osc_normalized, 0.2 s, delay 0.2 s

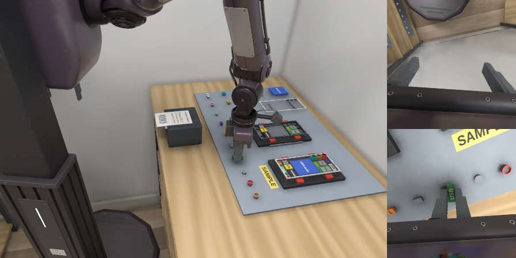R 38 -528 35, 0 0 -100, -100 0 0, 12. L 281 121 51, 0 0 -100, 0 100 0, 110. Base. Camera -590 -437 588, 80 6 -60, 9 -100 2

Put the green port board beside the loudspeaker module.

[0.158, -0.093, 0.046, 0.000, 0.001, -0.391, 0.81, 0.000, 0.000, 0.000, 0.000, 0.000, 0.000, -1.00, 0.000, 0.000, 0.000]
